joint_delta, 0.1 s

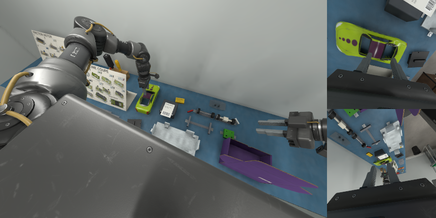R joints 114 67 -120 130 -40 15 73, 415 -247 1207, 8 63 -77, -99 13 0, 31. L joints 86 39 -123 80 -58 8 -124, 518 380 966, -11 -3 -99, -97 -23 11, 54. Torso joints 939. Base. Camera 109 29 1617, 44 22 -87, 45 -89 0

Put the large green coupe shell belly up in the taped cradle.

R500500500499500501499500 L479512493515554428472527
